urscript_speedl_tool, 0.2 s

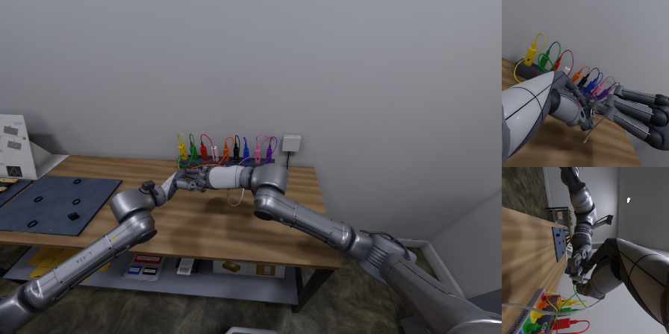R -138 440 425, -51 54 67, -86 -37 -36, 13, tips 15 30 135, 16 71 136, 7 47 80, -11 43 72. L -149 465 430, 93 34 15, 16 -1 -99, 0, tips 18 -41 122, 19 -63 123, 7 -48 68, -11 -47 60. Base. Head 4 42. Camera 645, 0 67 74, 100 0 0

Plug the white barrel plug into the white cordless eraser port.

speedl(in_tool([0.000, -0.002, 0.008, 0.00, 0.00, 0.00]), a=5) # right
rq_move(240) # right
set_thumb([0.008, 0.028, 0.000]) # right
set_index([0.001, -0.028, 0.000]) # right
set_middle([0.000, 0.000, 0.000]) # right
set_ring([0.000, 0.000, 0.000]) # right
speedl(in_tool([0.000, 0.000, 0.000, 0.00, 0.00, 0.00]), a=5) # left
rq_move(255) # left
set_thumb([0.000, 0.000, 0.000]) # left
set_index([0.000, 0.000, 0.000]) # left
set_middle([0.000, 0.000, 0.000]) # left
set_ring([0.000, 0.000, 0.000]) # left
set_base([0.000, 0.000, 0.00])
set_head([0.00, 0.00])
